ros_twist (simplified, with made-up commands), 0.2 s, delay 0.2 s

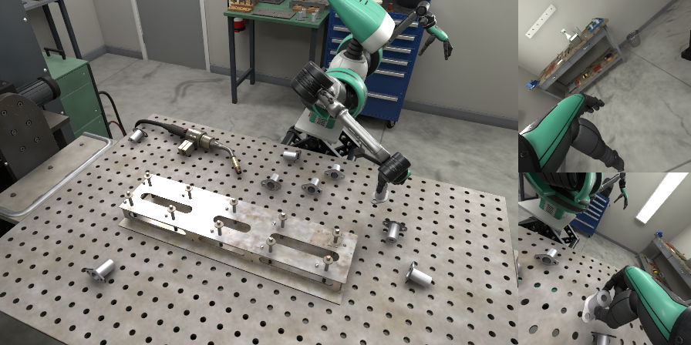R 282 -476 147, -10 14 -98, 23 97 12, 15, tips 15 26 124, 15 68 125, 7 45 63, -11 43 55, -22 42 50. L 367 469 226, 0 0 -100, -100 0 0, 96, tips 15 12 123, 21 -106 124, 4 -106 125, -13 -107 122, -28 -104 102. Base. Camera 254 -1409 916, -29 71 -64, 92 39 0

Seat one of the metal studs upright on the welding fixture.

right_twist: {linear: {x: -0.109, y: -0.192, z: 0.056}, angular: {x: 0.18, y: -0.15, z: -0.58}}
right_gripper: {position: 0.001}
right_thumb: {thumb_x: 0.000, thumb_y: 0.000, thumb_z: 0.000}
right_index: {index_x: 0.000, index_y: 0.000, index_z: 0.000}
right_middle: {middle_x: 0.000, middle_y: 0.000, middle_z: 0.000}
right_ring: {ring_x: 0.000, ring_y: 0.000, ring_z: 0.000}
right_little: {little_x: 0.000, little_y: 0.000, little_z: 0.000}
left_twist: {linear: {x: 0.000, y: 0.000, z: 0.000}, angular: {x: 0.00, y: 0.00, z: 0.00}}
left_gripper: {position: 0.096}
left_thumb: {thumb_x: 0.000, thumb_y: 0.000, thumb_z: 0.000}
left_index: {index_x: 0.000, index_y: 0.000, index_z: 0.000}
left_middle: {middle_x: 0.000, middle_y: 0.000, middle_z: 0.000}
left_ring: {ring_x: 0.000, ring_y: 0.000, ring_z: 0.000}
left_little: {little_x: 0.000, little_y: 0.000, little_z: 0.000}
cmd_vel: {linear: {x: 0.000, y: 0.000}, angular: {z: 0.00}}
